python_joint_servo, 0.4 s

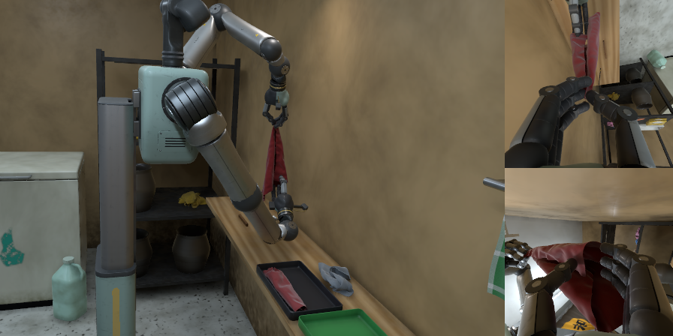R joints 34 -10 -81 28 47 68 -107, 518 222 241, 14 83 53, 10 52 -85, 35, tips 0 -27 145, 23 26 147, 0 26 147, -23 26 147. L joints 149 19 -131 116 -78 31 146, 478 231 490, 14 40 -91, -94 34 0, 0, tips 0 4 142, 23 -5 145, 0 -11 147, -23 -5 145. Torso joints 930. Base. Camera -110 -1334 691, 30 93 -23, 95 -29 6
right.servo_j([0.589, -0.180, -1.414, 0.483, 0.826, 1.192, -1.872])
right.gripper.move(0.035)
right.move_thumb(0.000, -0.027, 0.145)
right.move_index(0.023, 0.026, 0.147)
right.move_middle(0.000, 0.026, 0.147)
right.move_ring(-0.023, 0.026, 0.147)
left.servo_j([2.601, 0.324, -2.283, 2.031, -1.363, 0.543, 2.545])
left.gripper.move(0.000)
left.move_thumb(0.000, 0.004, 0.142)
left.move_index(0.023, -0.005, 0.145)
left.move_middle(0.000, -0.011, 0.147)
left.move_ring(-0.023, -0.005, 0.145)
torso.move(0.930)
base.move(0.000, 0.000, 0.000)

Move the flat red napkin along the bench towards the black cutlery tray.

right.gripper.move(0.033)
right.move_thumb(0.000, -0.025, 0.145)
right.move_middle(0.000, 0.025, 0.147)
right.move_ring(-0.023, 0.025, 0.147)
left.move_thumb(0.000, 0.001, 0.140)
left.move_middle(0.000, -0.005, 0.145)
left.move_ring(-0.023, -0.004, 0.145)
